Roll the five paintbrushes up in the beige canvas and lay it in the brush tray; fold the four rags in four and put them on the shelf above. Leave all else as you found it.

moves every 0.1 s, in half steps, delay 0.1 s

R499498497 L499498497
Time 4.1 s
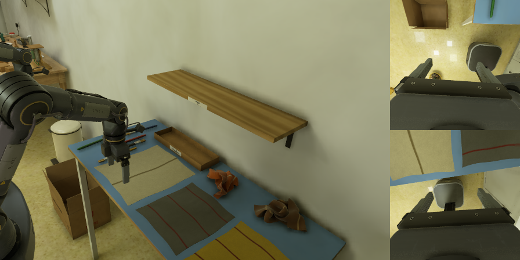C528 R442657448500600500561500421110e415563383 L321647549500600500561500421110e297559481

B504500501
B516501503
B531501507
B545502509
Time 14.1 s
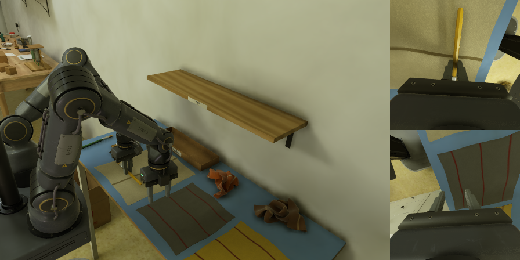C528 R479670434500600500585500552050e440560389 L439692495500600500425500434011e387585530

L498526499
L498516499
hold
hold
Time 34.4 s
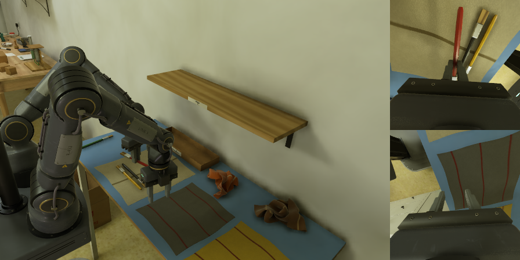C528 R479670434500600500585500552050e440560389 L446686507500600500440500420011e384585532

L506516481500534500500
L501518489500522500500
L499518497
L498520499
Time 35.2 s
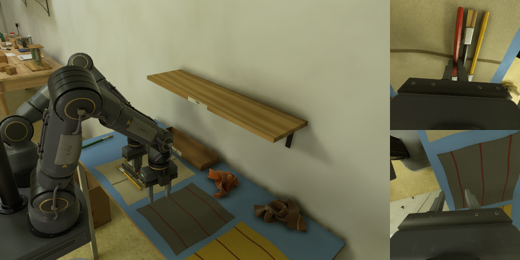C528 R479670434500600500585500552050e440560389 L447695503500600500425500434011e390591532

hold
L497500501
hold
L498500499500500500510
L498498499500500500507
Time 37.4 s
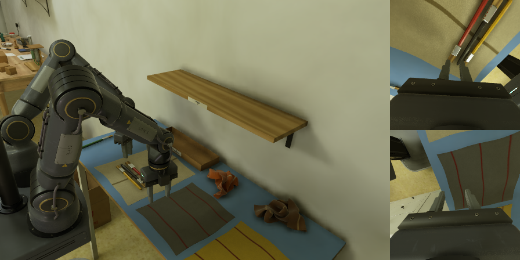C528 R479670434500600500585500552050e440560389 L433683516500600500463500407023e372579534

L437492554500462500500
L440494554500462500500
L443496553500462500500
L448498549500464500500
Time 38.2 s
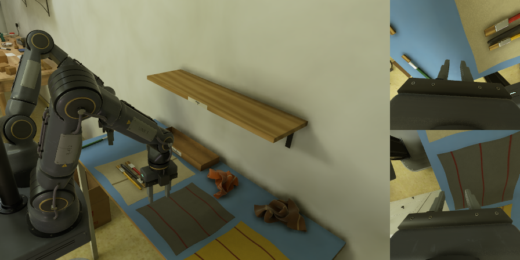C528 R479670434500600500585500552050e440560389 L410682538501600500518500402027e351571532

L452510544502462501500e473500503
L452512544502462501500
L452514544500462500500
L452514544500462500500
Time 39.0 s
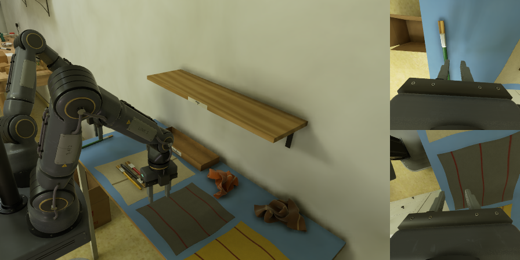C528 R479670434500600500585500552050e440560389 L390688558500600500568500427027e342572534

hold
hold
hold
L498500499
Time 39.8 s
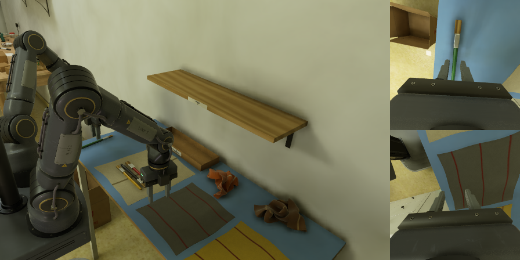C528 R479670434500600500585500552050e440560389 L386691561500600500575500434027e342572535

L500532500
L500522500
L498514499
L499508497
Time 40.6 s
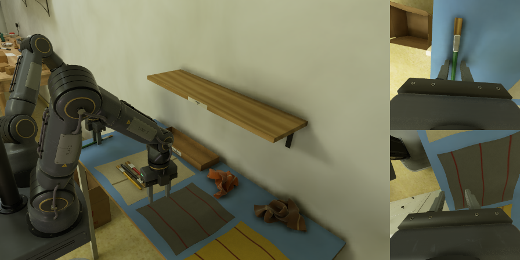C528 R479670434500600500585500552050e440560389 L386698561500600500575500434027e345576539

hold
hold
hold
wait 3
L499476497500504500500
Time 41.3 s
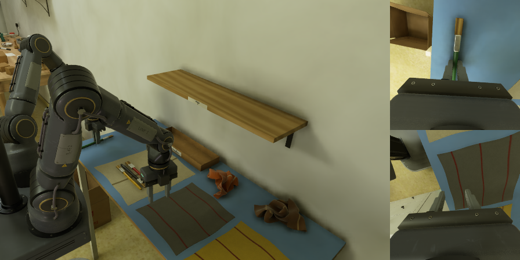C528 R479670434500600500585500552050e440560389 L386698561500600501575500434011e345576539

L497456496500508500500
L497450496500510500500
L499460493500512500500
L506470490500522500500
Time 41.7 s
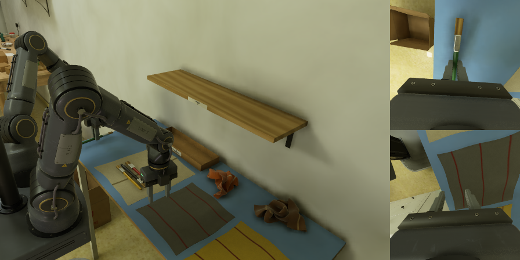C528 R479670434500600500585500552050e440560389 L386692561500600501573500431011e341572535

L513476482500532500500
L521482471499536502500
L532482459500536500500
L542484450500536500500
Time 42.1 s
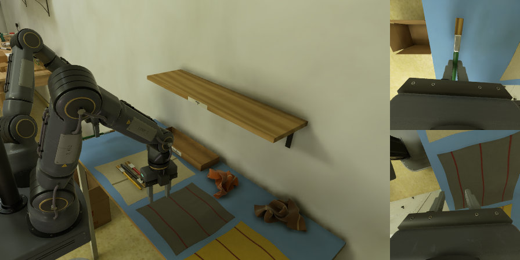C528 R479670434500600500585500552050e440560389 L388685557500600500557500418011e340570532

L548486442500536500500
L552488435500536500500
L555488435498536499500e525506505
L557490431498536499500
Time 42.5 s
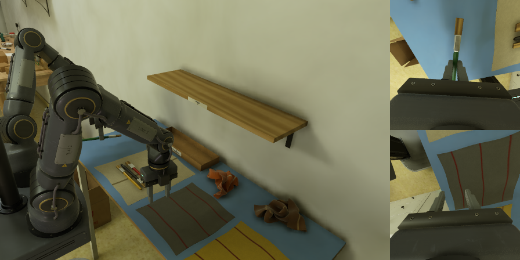C528 R479670434500600500585500552050e440560389 L398683545500600501533501406011e344569531

L556494433500536500500
L552496435500536500500
L551496437500536500500
L548498442498536499500
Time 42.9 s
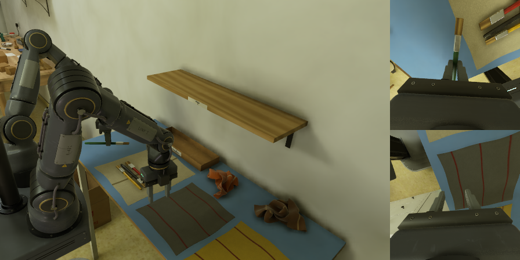C528 R479670434500600500585500552050e440560389 L409681533500600500510500400011e352571532

L549500441498536499500
L551502437501536498500
L553504434501538498500
L553506434500538500500
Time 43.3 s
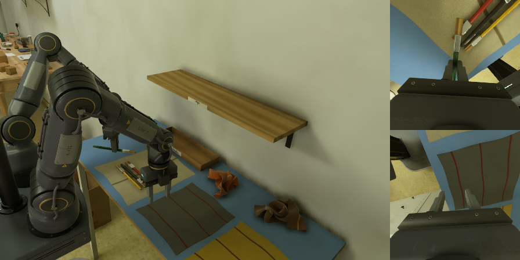C528 R479670434500600500585500552050e440560389 L422681519500600500480500402011e362573532

L553506434500536500500e563526499
L551506437500536500500
L548508442498536499500
L541510447498536499500
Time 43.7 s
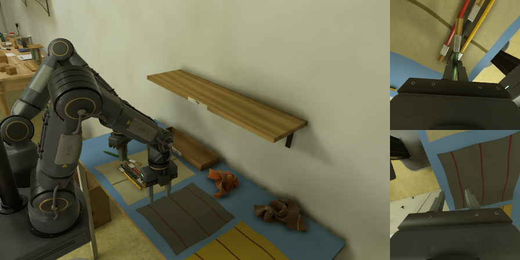C528 R479670434500600500585500552050e440560389 L433683505500600500454500411011e376578531

L533510457501536498500
L525510468501538498500
L516512479500534500500
L508514491498520499500
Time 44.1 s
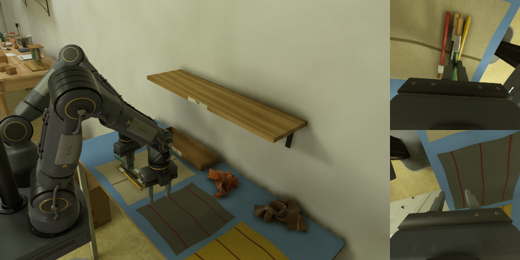C528 R479670434500600500585500552050e440560389 L441685495500600500431500427011e385583529

L501516494
L499520497
L498524499
L498526499
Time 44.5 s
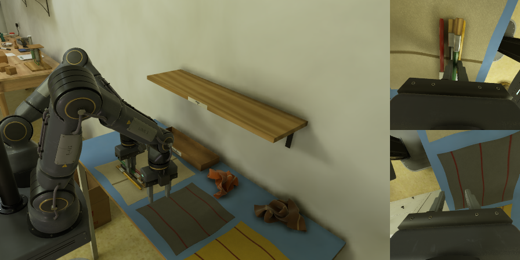C528 R479670434500600500585500552050e440560389 L443689494500600500425500434011e388586529

L498526499
L498516499
hold
L497498501
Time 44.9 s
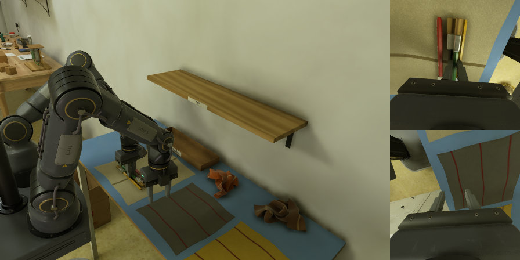C528 R479670434500600500585500552050e440560389 L443694494500600500425500434011e391588529

hold
L497500501502500501510
L498500499502502501507
hold
hold
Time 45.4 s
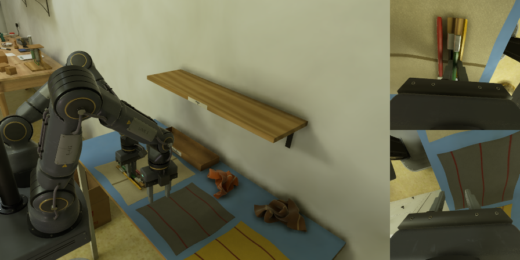C528 R479670434500600500585500552050e440560389 L443694494500600500425500434011e391588529

hold
L497498501
hold
hold
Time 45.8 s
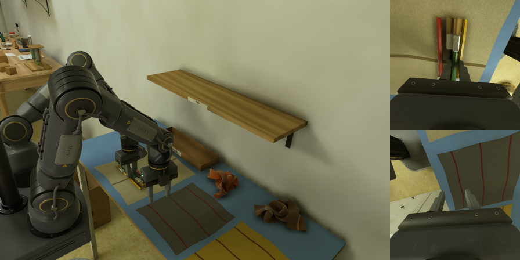C528 R479670434500600500585500552050e440560389 L443694494500600500425500434018e391588529

hold
hold
hold
hold
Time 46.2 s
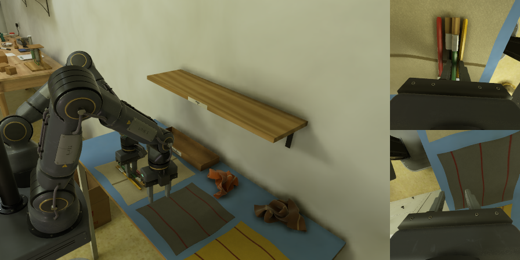C528 R479670434500600500585500552050e440560389 L443694494500600500425500434018e391588529

hold
L498480499
L497462501
L496458503e478486506
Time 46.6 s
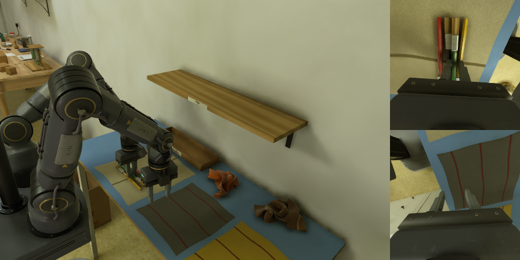C528 R479670434500600500585500552050e440560389 L443693494499600500425500434018e391588529

L494466503498496499500
L491478511500484500500
L487484520500472500503
L479488534500466500500
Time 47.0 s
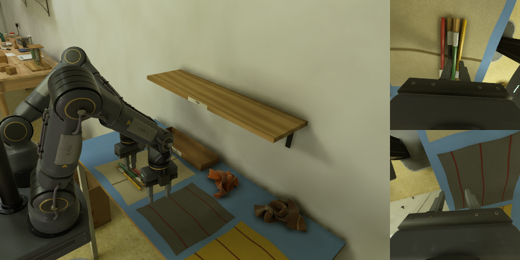C528 R479670434500600500585500552050e440560389 L442686495500600500428500430018e386584529

L473490549500464500504
L466490566500462500500
L461490577500462500506
L458490587500464500500
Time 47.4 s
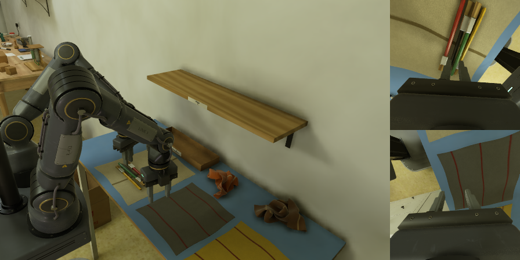C528 R479670434500600500585500552050e440560389 L437684505500600500449500414018e378580531

L456492590500464500508
L456494595500464500500
L455494601500464500500e445496520
L459494601500464500500e453500519
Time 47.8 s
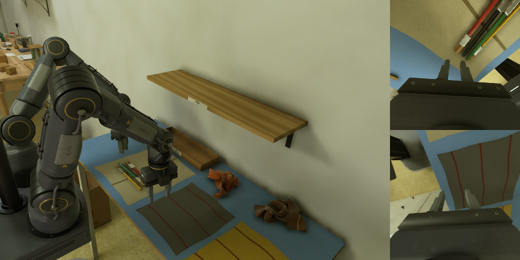C528 R479670434500600500585500552050e440560389 L428682524500600500474500403026e366577535

L461494602502464501503e459502516
L467496596502464501500
L474496591500464500500
L483496580500464500500
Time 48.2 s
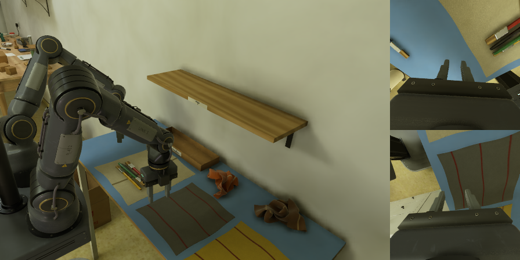C528 R479670434500600500585500552050e440560389 L420681546500600500500500400029e357577538

L488498574502464501500
L499500568502468501500
L508502564501474498500
L514506565501476498500
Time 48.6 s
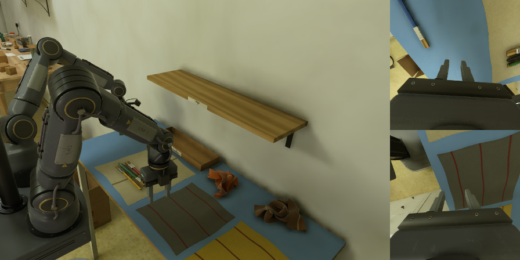C528 R479670434500600500585500552050e440560389 L418681562500600500526500403029e356580541

L517510567500476500500
L525514569500476500500
L532516570500476500500
L535518568502476501500
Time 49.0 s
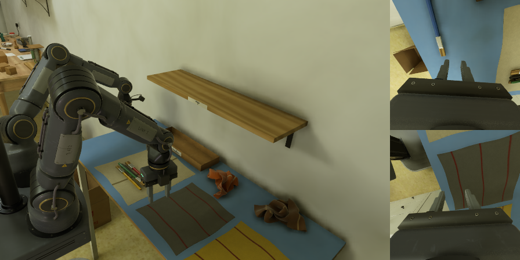C528 R479670434500600500585500552050e440560389 L422683577500600499543499410029e361587546

L540518568503476499500
L544520568501476498500
L544520564501478498500
L528512536502486501500
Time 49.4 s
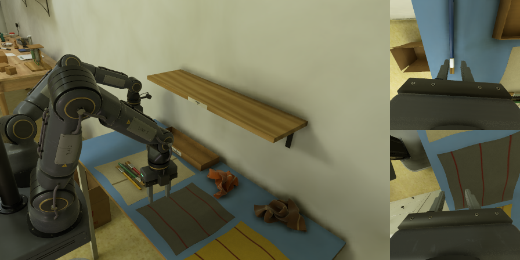C528 R479670434500600500585500552050e440560389 L431688592500600500558500419029e371600550

hold
L500498500
hold
L498502499
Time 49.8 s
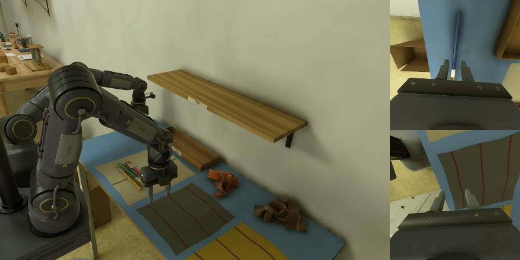C528 R479670434500600500585500552050e440560389 L435689597500600500563500423029e376606551

L498514499
L498528499
L498532499
L498528499e500522509
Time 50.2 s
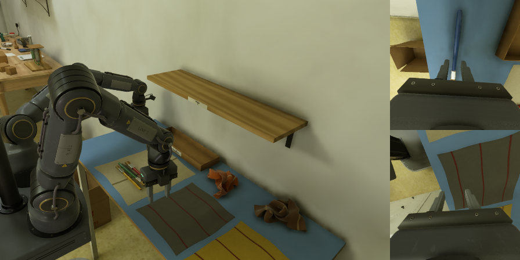C528 R479670434500600500585500552050e440560389 L435693597500600500563500423029e376607551

L498518499
L498512499
hold
hold
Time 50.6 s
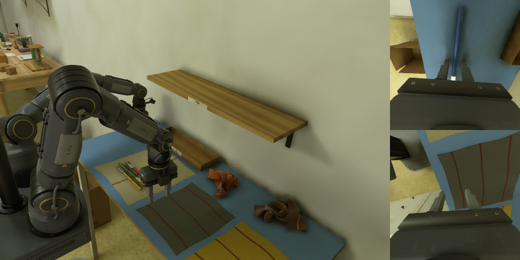C528 R479670434500600500585500552050e440560389 L435697597500600500563500423029e376610553

L498498499501500498471
hold
hold
hold
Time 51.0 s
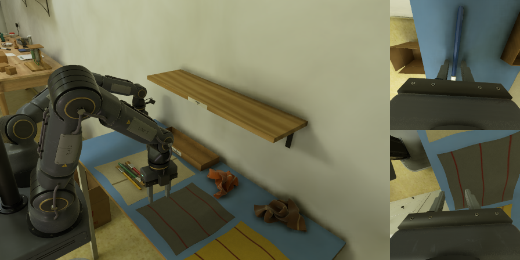C528 R479670434500600500585500552050e440560389 L435698597500600501563500423029e376610553

hold
hold
hold
hold
L497478498
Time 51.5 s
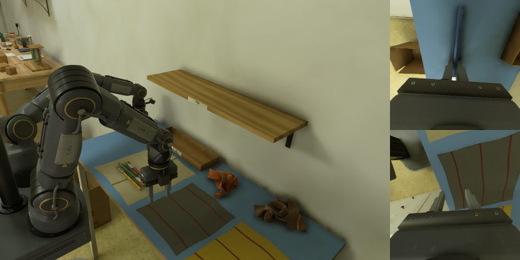C528 R479670434500600500585500552050e440560389 L435698597500600501563500422011e376610553

L496460495
L495454493
L493462492499502502500
L489470482499512502500
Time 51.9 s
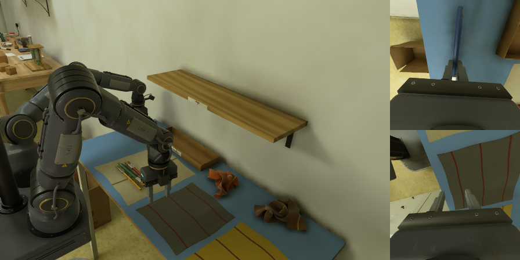C528 R479670434500600500585500552050e440560389 L434690596500600501563500422011e375606552

L483478470498520499500
L475480454500524500500
L469482441500526500500
L466484426500528500500
